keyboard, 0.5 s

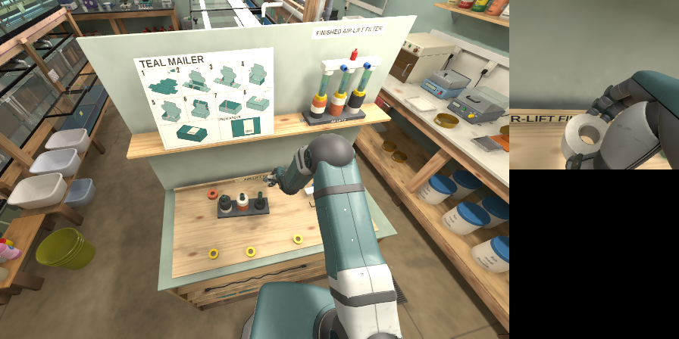R 86 796 612, -37 90 22, 34 -9 94, 47, tips 15 15 124, 22 77 125, 4 77 125. Base. Head 14 49. Camera 1808, 0 76 65, 100 0 0

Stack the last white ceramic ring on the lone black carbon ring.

> a46 r49 s69 q5 x15 index -1 0 1
